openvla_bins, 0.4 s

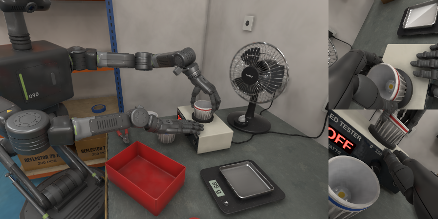R 60 127 769, 35 77 53, 89 -44 6, 32, tips 55 104 74, 27 145 94, 4 156 99, -18 147 95, -40 123 84. L 167 -9 795, 0 88 48, -86 -24 45, 74, tips 15 -3 125, 22 -92 126, 4 -93 125, -12 -90 121, -28 -91 108. Camera 512, 1 -88 -47

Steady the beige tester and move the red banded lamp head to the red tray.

128 128 128 128 128 128 38 128 128 128 128 126 130 128 124 131 128 127 130 128 128 128 128 120 124 128 128 128 153 130 114 120 128 136 126 128 134 127 128 135 128 128 129 129
